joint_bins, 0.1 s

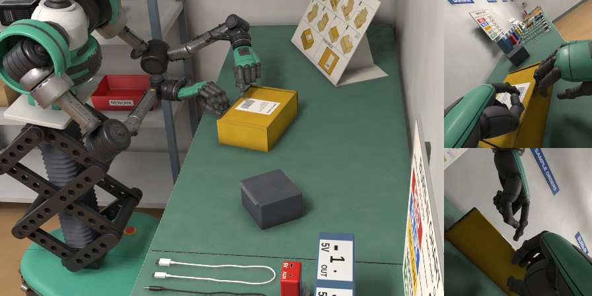R joints 46 5 -84 95 -52 -101 77, 494 61 53, 72 -31 -62, 65 -4 76, 21, tips 15 30 124, 21 64 125, 3 68 126, -12 65 122, -28 67 109. L joints 38 20 -7 94 70 -86 -49, 552 128 81, 8 -28 -96, -35 89 -29, 0, tips 33 -78 94, 30 -106 122, 5 -40 64, -10 -38 59, -22 -37 55. Torso joints 202. Base. Camera 911 -1612 982, -21 82 -53, 98 20 -8

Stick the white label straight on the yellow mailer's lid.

128 137 129 145 128 127 121 120 128 125 128 128 131 128 128 130 128 128 131 128 128 132 128 132 130 131 127 128 126 133 0 128 128 128 128 127 127 128 128 128 128 128 128 128 128 128 128 128 128 128
